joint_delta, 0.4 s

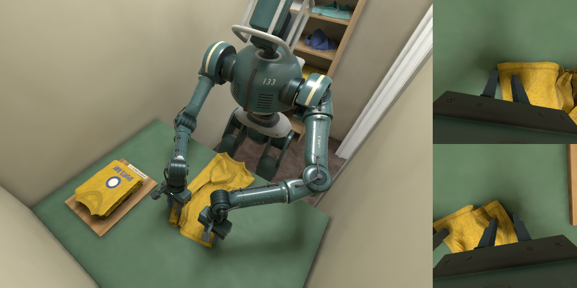R joints 50 -1 -42 65 24 -96 38, 575 -33 822, 21 -1 -98, 0 -100 1, 36. L joints 69 27 -84 74 65 -74 49, 574 143 801, 20 -1 -98, -1 -100 1, 28. Torso joints 376. Base. Camera 824 320 1633, -56 -38 -73, -59 81 3

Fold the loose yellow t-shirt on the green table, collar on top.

R500499500491499508497500 L498498500496498502503500
